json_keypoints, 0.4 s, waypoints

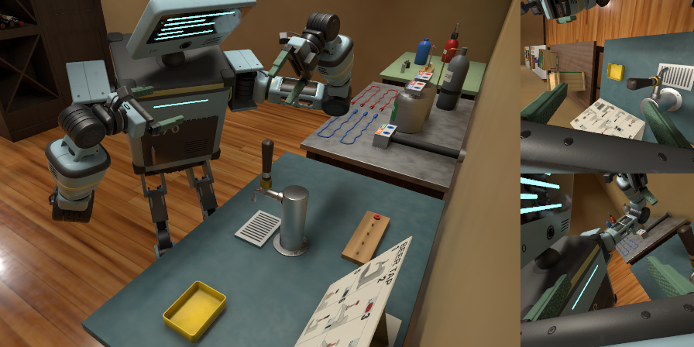R 355 -83 1202, -46 88 -7, 82 40 -40, 110. L 406 223 1229, 28 -71 -64, -25 59 -76, 110. Base. Camera 1204 -208 1533, -76 36 -54, 41 91 2
{"right": {"points": [410.2, -189.2, 1210.2, 301.0, -109.3, 1228.0, 408.0, -57.1, 1175.8]}, "left": {"points": [372.5, 308.9, 1306.1, 390.0, 262.2, 1179.1, 422.3, 184.8, 1278.4]}, "base": [0.0, 0.0, 0.000]}

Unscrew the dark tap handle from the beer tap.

{"right": {"points": [410.2, -189.3, 1209.6, 301.1, -109.4, 1227.5, 408.1, -57.3, 1175.2]}, "left": {"points": [399.4, 255.8, 1296.4, 421.7, 238.9, 1162.8, 410.9, 133.2, 1237.6]}, "base": [0.1, -0.2, 0.000]}
